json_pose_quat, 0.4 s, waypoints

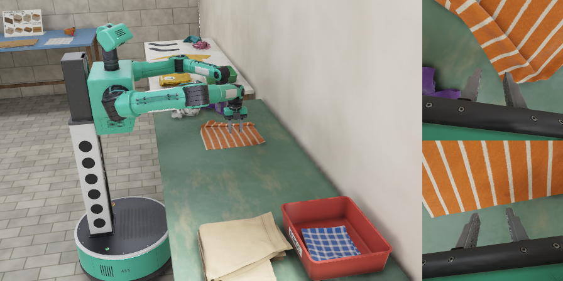R 637 -167 89, 0 0 -100, 100 -2 0, 42. L 627 125 92, 0 0 -100, -90 -44 0, 35. Base. Camera 226 -1994 968, 14 88 -45, 99 -17 -3
{"right": {"position": [0.637, -0.167, 0.089], "rotation": [0.003, 0.713, 0.701, 0.000], "gripper": 0.042}, "left": {"position": [0.627, 0.125, 0.092], "rotation": [0.001, -0.850, 0.528, 0.002], "gripper": 0.035}, "base": [0.000, 0.000, 0.000]}

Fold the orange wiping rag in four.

{"right": {"position": [0.639, -0.167, 0.064]}, "left": {"position": [0.638, 0.117, 0.071], "rotation": [0.002, -0.712, 0.702, 0.000], "gripper": 0.040}}
